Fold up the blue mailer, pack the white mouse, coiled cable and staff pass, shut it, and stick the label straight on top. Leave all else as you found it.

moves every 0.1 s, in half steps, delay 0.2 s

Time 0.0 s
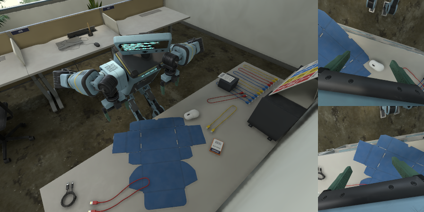C548 R435672390500600499574501567110e365631418 L508675442500600500574500567110e554634503

hold
R499498465487498490500 L507498470484508498500
R498496409468494479500 L515494424463522497500
R495492373455492471500 L520488393451532493500
R490488364449490474500 L523478387445536487500e506510497
R485480368445488478500 L526468393445538481500e506504503
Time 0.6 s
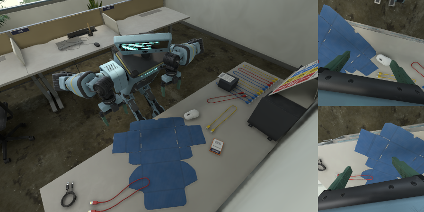C548 R435671377510598484573504569110e362635417 L510674432500599483581510558110e554635503

R481474373444488483500 L530456397444540477500e508504506
R475470375444490488500 L530448403446540471500
R472466381443490494500 L529442410446538466500
R470466389442490501500 L526436418447536460500
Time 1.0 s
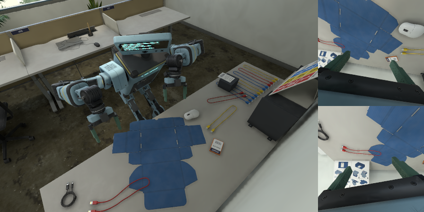C548 R431666350527583450568520570110e356649415 L516667409502584445595515527110e555637502

R468464397442490507500 L525428425448536456500
R468464405441490511500 L520424435451536450500e504500504
R468462414442490515500 L516422442451536447500e504496507
R471464422443492519500 L509420452452534443500
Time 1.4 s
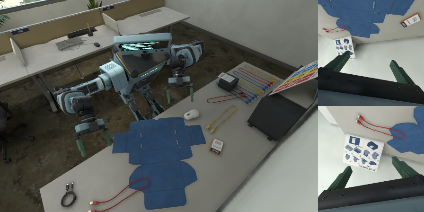C548 R424659327530557424562549561110e354660413 L521653392504556417599490498110e557639502

R475462432443492525500 L504422462455530440500
R481466443445492529500 L496424473457530439500
R485470450445494532500 L492428480458528435500
R493474459445494535500 L486436489458526432500e503496506
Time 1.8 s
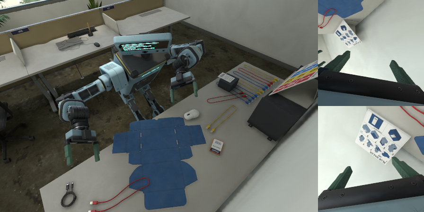C548 R418651311529527408548579538110e354670411 L522636383499524403584447486110e557638503

R500476469446492539500 L479442496459526430500
R506482477449492542500 L473452501461526426500
R513490485450492546500 L467460507462524428500
R523498492452490548500 L466474511465522428500
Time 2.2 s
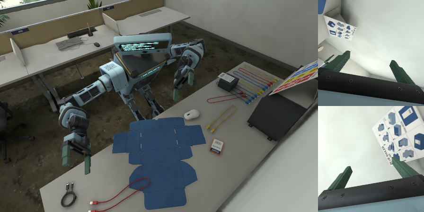C548 R417645303531497405522598504110e354675411 L518622381484497401544410495110e558637504

R530508499456488546500 L467484515467522429500
R540518503459486549500 L466496517467522429500
R554528509459484555500 L466508520467522426500
R565536515457482556500 L467518521467522423500
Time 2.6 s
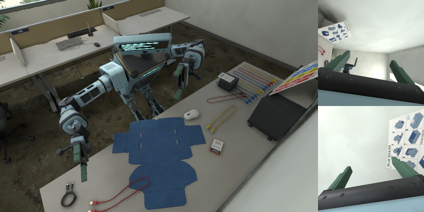C548 R422646301543479412488595471110e355677410 L511617383462486408492402518110e559638505

R576546520456480558500 L470528524467522423500
R588552526456478558500 L472538525469522423500
R596554532454476559500 L479548524469522423500
R580546530463480548500 L487544521475518438500
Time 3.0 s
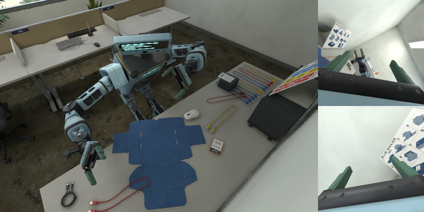C548 R437655305564476427457568441110e359684407 L504622388441492420448428546110e560641504

R541524516480490525500 L494526511487510467500
R510506504
hold
hold
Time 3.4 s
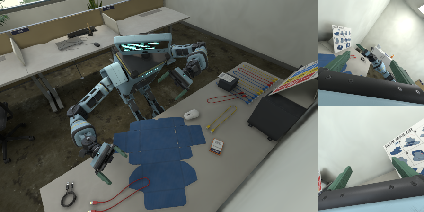C548 R450662309577482439449540424110e364689404 L502629392432503427432459561110e561642505

hold
R544526519479486524500 L500528511487512470500
R587554540459474549500 L500558523476522439500
R607570552449468559500 L510574524474528425500
R601570554446466559500 L517578526475530426500e500496503
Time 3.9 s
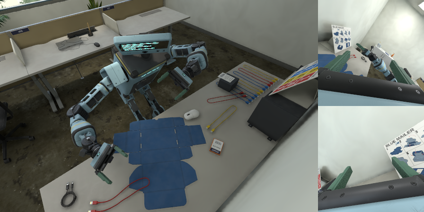C548 R453664310580483443450532420110e366689403 L501631393430506429431466565110e561643504

R596574554444462560500 L521582530476532428500
R586572553444460560500 L530582530479534428500
R577572553443460562500 L541584530483536429500
R568570549443458562500 L548582531486538432500
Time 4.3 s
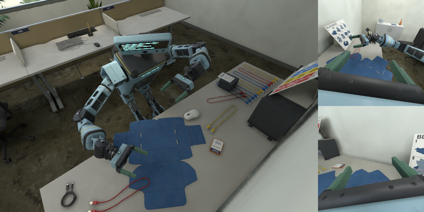C548 R475679321594506467469478407110e377693398 L504648399426533441443517580110e562643505

R552564541443456562500 L556580537491540433500
R538558536443456562500 L563578539492540435500
R522552526443456565500 L570574540498542438500e497490506
R510542516444454566500 L576570543502542439500e494484503
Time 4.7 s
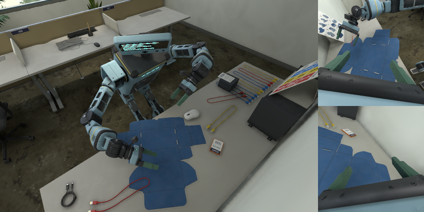C548 R490694331591540487517437424110e389691393 L515665405436562455484546587110e562643505

R493526504446454568500 L585562546506544441500
R477514494447456569500 L589556547510544445500
R459494481450460572500 L592548550516542448500
R441476469454462573500 L596542552520540449500
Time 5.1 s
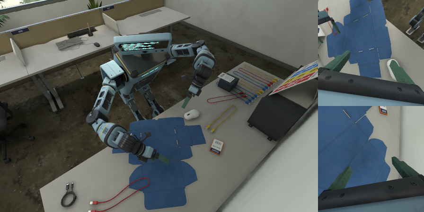C548 R493703335565575489569436467110e402684390 L531681414458587472533543584110e562641506

R415450457457468576500 L601532554523536452500e493486501
R403444447461476572460 L599524552524530456500e491484503
R444486446476486547460 L563512533516516473500
R495544449491496517460 L523504511506506489500
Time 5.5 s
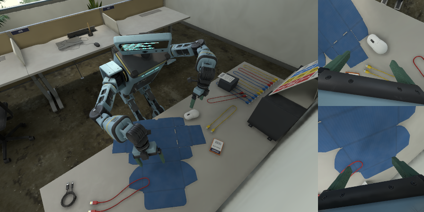C548 R480699329522593472597479507110e410672389 L552690425488599493568514572110e561640506

R521574459499500501460
R520572469500500500460
R510566485500500500468
R504558496
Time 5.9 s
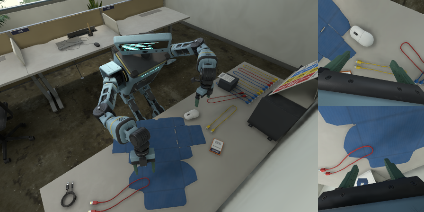C548 R475703319505593463599500514064e416671389 L561691430500600500574500567110e561638507

R500536500
hold
hold
hold
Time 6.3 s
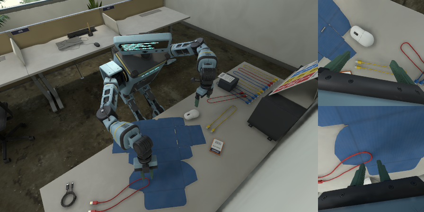C548 R476715316505593463599501514032e418676389 L560691429500600500574500567110e561638507

R499516501500500500492 L500500500
R500532503500500500490
R500534503
R501522501
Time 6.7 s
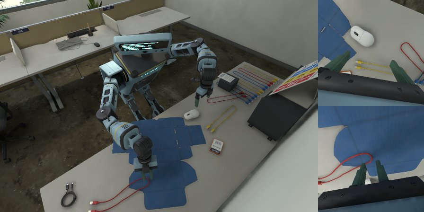C548 R476717317505593463599500514022e418676389 L560691430500600500574500567110e561638507

R500516500
R500516500
hold
R500504500500500500497
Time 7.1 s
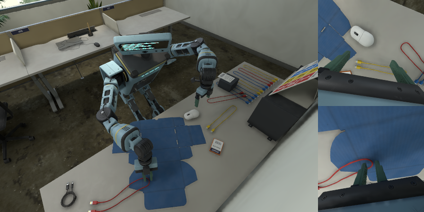C548 R476722317505593463599500514022e417679389 L560691430500600500574500567110e561638507

hold
hold
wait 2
R499500499500500500497
R499502496500500500497
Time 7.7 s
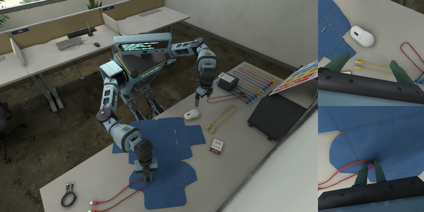C548 R476723317505593463599500514019e417680389 L560691430500600500574500567110e561638507

R499502496499500499497
hold
R499500501500500500497
hold
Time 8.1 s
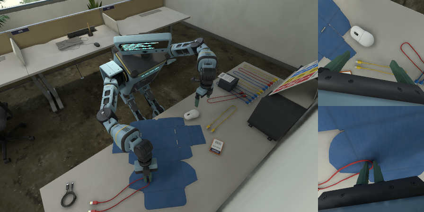C548 R476723316505593463599500514013e417680389 L560691430500600500574500567110e561638507

R500500500500500500497
hold
R500500500500500500497
hold
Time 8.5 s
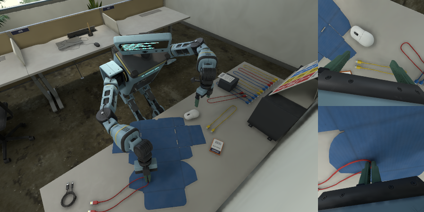C548 R476723317505593463599500514005e417680389 L560691430500600500574500567110e561638507

hold
R499500499
R496490501
R491478506
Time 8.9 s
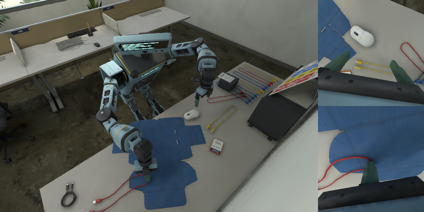C548 R476723317506593463599500514000e417680389 L560691430500600500574500567110e561638507

R490470507
R490472504
R494484503
R499494501
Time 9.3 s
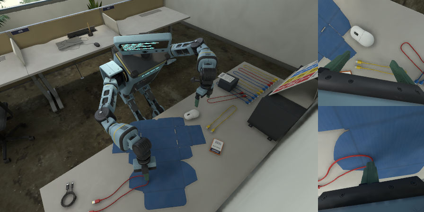C548 R474719317505593463599500514000e414678389 L560691430500600500574500567110e561638507

hold
hold
R500500500500500500524
hold
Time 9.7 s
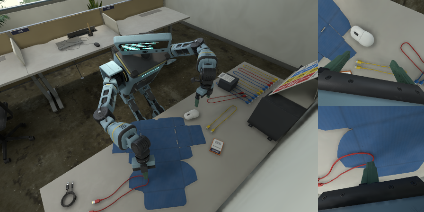C548 R474717318505593463599500514000e414677389 L560691430500600500574500567110e561638507

hold
hold
R501502499503500500500
R501510499513500501500
